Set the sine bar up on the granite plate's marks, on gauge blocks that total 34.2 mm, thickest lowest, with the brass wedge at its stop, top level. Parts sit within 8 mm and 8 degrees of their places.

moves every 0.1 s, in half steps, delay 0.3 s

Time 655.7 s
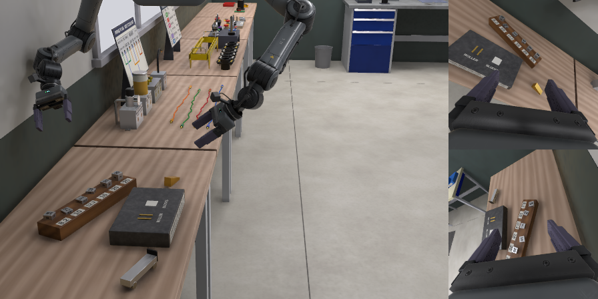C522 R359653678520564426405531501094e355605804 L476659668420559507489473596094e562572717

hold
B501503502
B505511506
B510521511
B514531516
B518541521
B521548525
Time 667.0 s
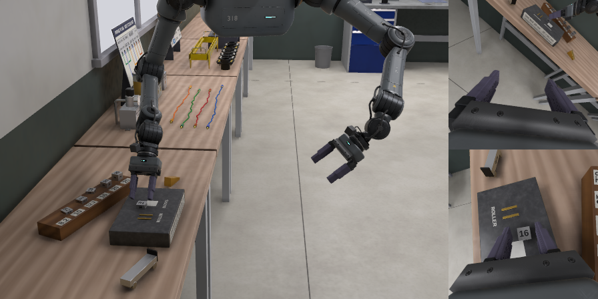C522 R433701638490577436401500515048e429628758 L575681648421559486465473590094e646594719

R499514496500500500460
R499512498501500502460
R500506497500500500460e509504499
hold
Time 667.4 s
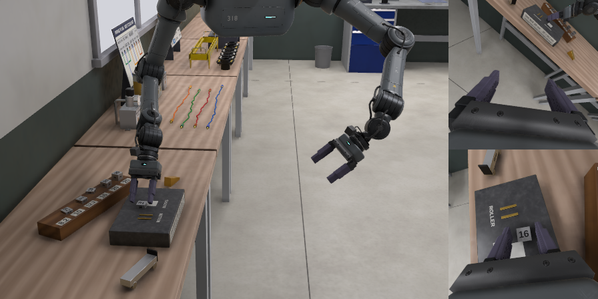C522 R433704637490577436401500515048e430628756 L575681648421559486465473590094e646594719

hold
R498500501500500500465
hold
R500500500
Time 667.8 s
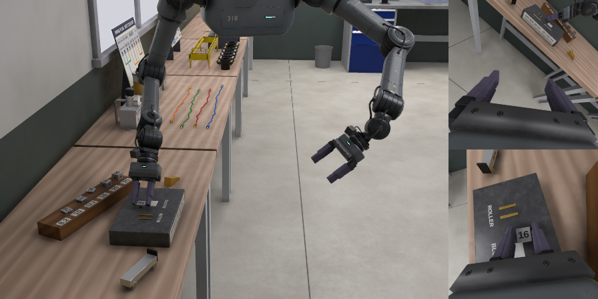C522 R433706637490577437401500515028e431629755 L575681649421559486465473590094e646594719

hold
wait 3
R501490502
R502478503
R510464510500496500500
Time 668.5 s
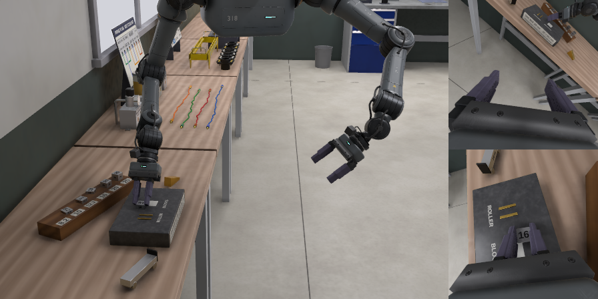C522 R433706637490577437401500515027e431629755 L575681648421559486465473590094e646594719

R521458519500492500500
R528474529500492500500
R530496528500492500500
R521512519e511498515
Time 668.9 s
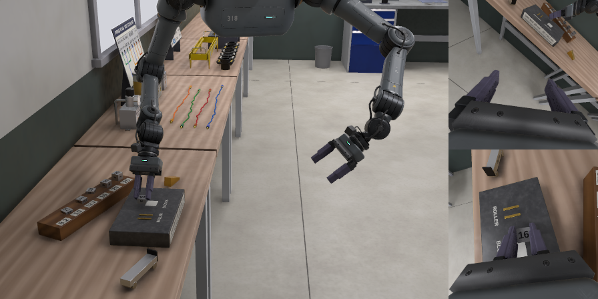C522 R435700639492577436401500513027e429628758 L575681648421559486465473590094e646594719

R509518509
R502512503
hold
R500500500
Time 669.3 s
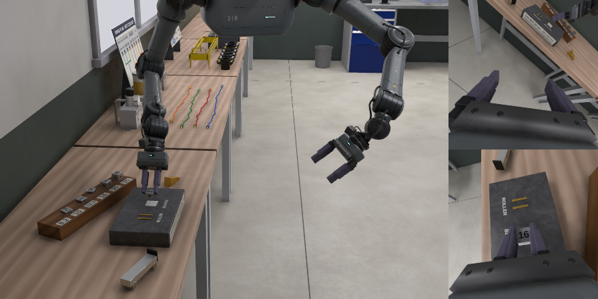C522 R440699644495577436400500509027e429626763 L575681649421559486465473590094e646594719

hold
R502502499
R502510499
R500518500
R501520502
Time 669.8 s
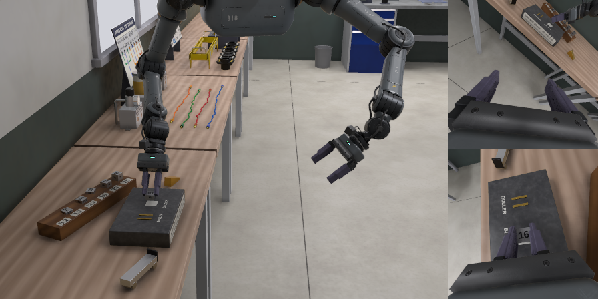C522 R440701644494577436400500509027e430626763 L575681649421559486465473590094e646594719

R501518502498500501500e489500491
R500514500e480496490
R499508498500498500521e483496490
Re491498494
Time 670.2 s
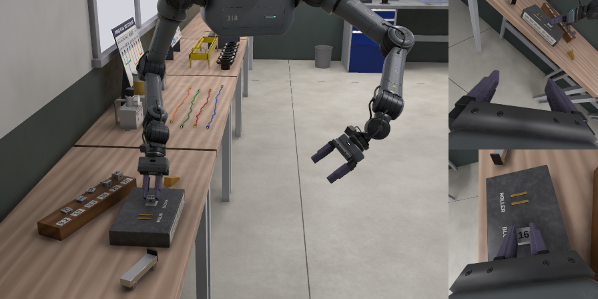C522 R440704644494577436400500509027e430627762 L575681649421559486465473590094e646594719

hold
hold
hold
hold
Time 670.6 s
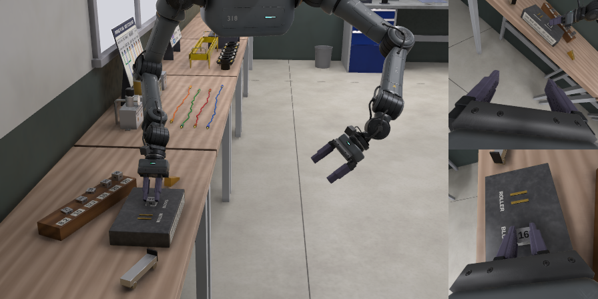C522 R440706644495576436400500508032e427626760 L575681648421559486465473590094e646594719

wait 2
R496486505
R488472514
R463462527
R438458537503500500500
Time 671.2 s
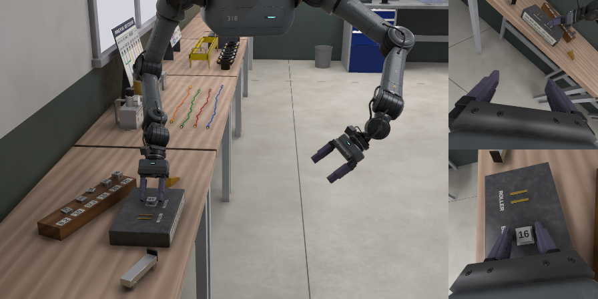C522 R440706644495576436400500508048e427626760 L575681648421559486465473590094e646594719

R416464544e453452541
R405476546504498499500e454450536
R401490547
R396498544504500499500
